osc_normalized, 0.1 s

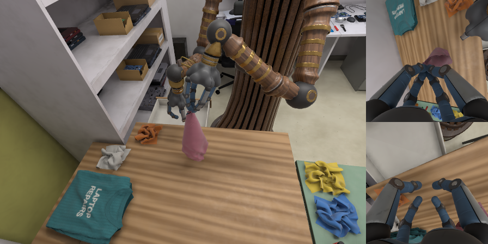R 585 -66 937, 0 0 -100, 50 87 0, 44, tips 0 -32 179, 32 0 179, 0 32 179, -32 0 179. L 660 127 1179, 47 -4 -88, -38 -91 -16, 1, tips 0 9 179, 11 -1 180, 0 -12 180, -9 -1 179. Base. Camera 1010 542 1699, -38 -55 -74, -74 66 -11

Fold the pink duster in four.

[0.000, 0.000, 0.000, 0.000, 0.000, 0.000, 0.54, 0.000, 0.000, 0.000, 0.000, 0.000, 0.000, 0.000, 0.000, 0.000, 0.000, 0.000, 0.000, 0.000, 0.000, 0.000, 0.000, 0.000, 0.000, 1.00, 0.000, 0.000, 0.000, 0.000, 0.000, 0.000, 0.000, 0.000, 0.000, 0.000, 0.000, 0.000, 0.000, 0.000, 0.000]
